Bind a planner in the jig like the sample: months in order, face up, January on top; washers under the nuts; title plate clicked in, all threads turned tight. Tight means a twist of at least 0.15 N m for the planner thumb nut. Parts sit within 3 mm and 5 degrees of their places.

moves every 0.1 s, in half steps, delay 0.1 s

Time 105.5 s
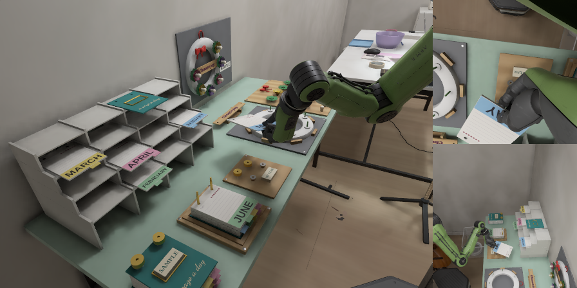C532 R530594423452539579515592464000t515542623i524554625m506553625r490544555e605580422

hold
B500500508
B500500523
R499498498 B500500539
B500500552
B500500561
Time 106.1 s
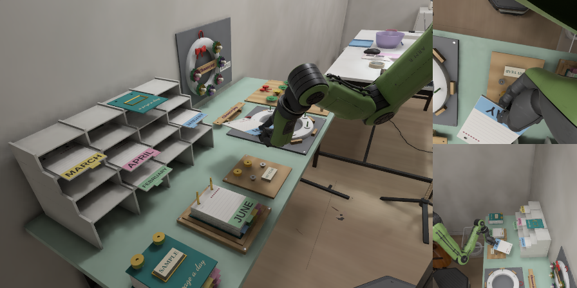C532 R523594410444539573519592466000t515542623i524554625m506553625r490544555e597580416

R499500498 B500500568
B500500569
B500500566
Rt509550460 B500500560
B500500551
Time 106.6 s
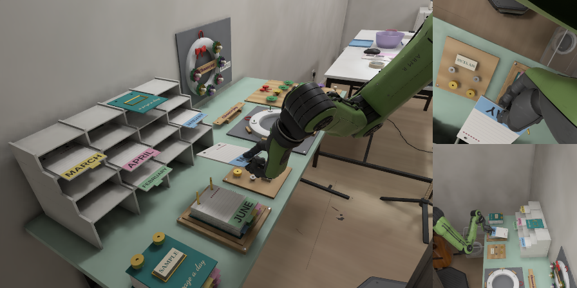C532 R512594375427539557527592471000t515542623i524554625m506553625r490544555e582580400

B500500538
B500500522
R501500502 B500500508
R502500503
hold
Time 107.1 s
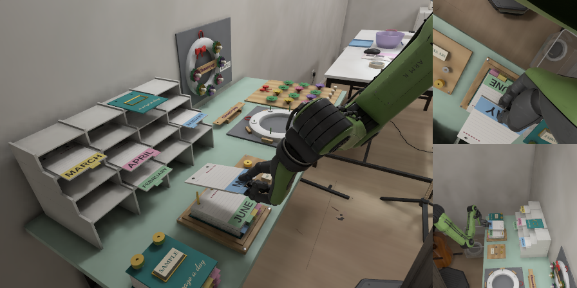C532 R511594364423539551529592474000t515542623i524554625m506553625r490544555e578580394

hold
hold
R501522502503502493500
R501540502504504485500
R500536500506502487500
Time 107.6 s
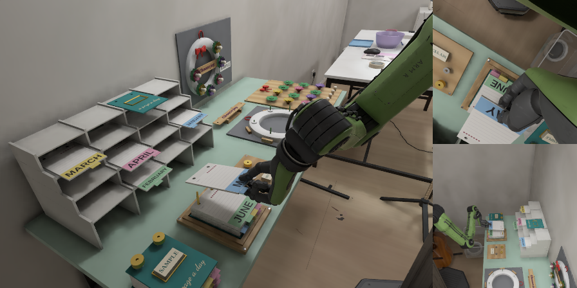C532 R511598364425541552532591475000t515542623i524554625m506553625r490544555e579580393

R500526500505500489500
R500526500503498491500
R500530500502498492500
R500538500i492469480m497472479
R502542499499500496500
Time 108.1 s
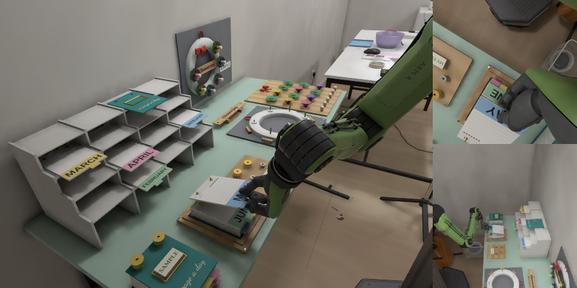C532 R511608364429546554541588478000t515542623i524554625m506553624r490544555e580582391

R502528499
hold
hold
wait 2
R501500497499500498500
hold
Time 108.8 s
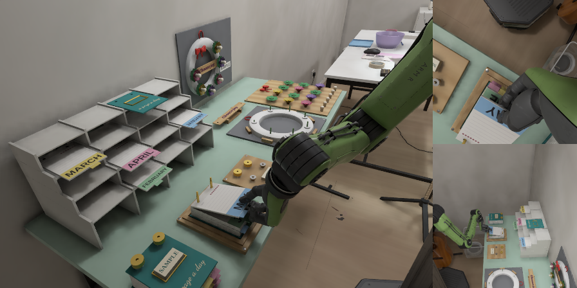C532 R511611364430547553542588477000t515542623i524554625m506553624r490544555e581582390

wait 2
Rt504530485i496483492m498484491
Rt500501500i500499500m500499500
Rt500499500i500501500m500501500
Rt500498499i500503500m500503500
R502500499500500500500t500498498i500504499m500503499
